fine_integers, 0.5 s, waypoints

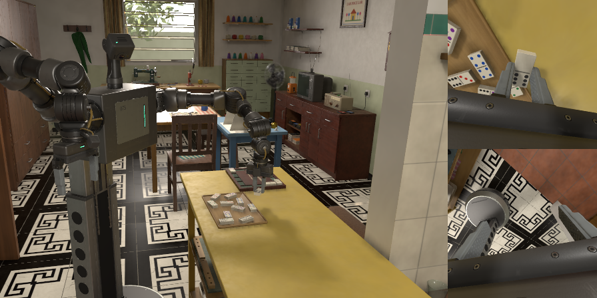R 352 -540 345, 0 0 -100, 0 -100 0, 110. L 596 282 73, 0 0 -100, 100 0 0, 26. Base. Camera 1114 -1291 734, -39 88 -28, 91 41 2
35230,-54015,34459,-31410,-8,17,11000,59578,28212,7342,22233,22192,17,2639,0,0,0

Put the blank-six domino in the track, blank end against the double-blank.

35252,-54048,34447,-31415,-8,14,11000,54913,41403,7094,28062,14048,6,39,4,0,-1
